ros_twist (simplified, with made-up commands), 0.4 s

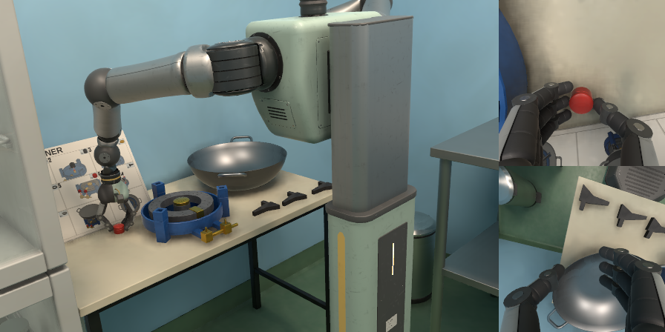R 474 -361 238, 0 0 -100, -34 94 0, 48, tips 0 -33 145, 23 32 146, 0 32 146, -23 32 146. L 614 315 26, 0 1 -100, 28 96 1, 30, tips 0 24 145, 23 -21 146, 0 -24 147, -23 -21 146. Base. Camera -767 910 684, 73 -61 -32, -66 -75 -7

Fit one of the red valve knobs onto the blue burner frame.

right_twist: {linear: {x: 0.000, y: 0.000, z: 0.000}, angular: {x: 0.00, y: 0.00, z: 0.00}}
right_gripper: {position: 0.048}
right_thumb: {thumb_x: 0.000, thumb_y: 0.000, thumb_z: 0.000}
right_index: {index_x: 0.000, index_y: 0.000, index_z: 0.000}
right_middle: {middle_x: 0.000, middle_y: 0.000, middle_z: 0.000}
right_ring: {ring_x: 0.000, ring_y: 0.000, ring_z: 0.000}
left_twist: {linear: {x: -0.047, y: -0.025, z: 0.092}, angular: {x: 0.00, y: 0.00, z: -0.14}}
left_gripper: {position: 0.014}
left_thumb: {thumb_x: 0.000, thumb_y: -0.019, thumb_z: -0.006}
left_index: {index_x: 0.000, index_y: 0.014, index_z: -0.002}
left_middle: {middle_x: 0.000, middle_y: 0.022, middle_z: -0.006}
left_ring: {ring_x: 0.000, ring_y: 0.016, ring_z: -0.003}
cmd_vel: {linear: {x: 0.000, y: 0.000}, angular: {z: 0.000}}
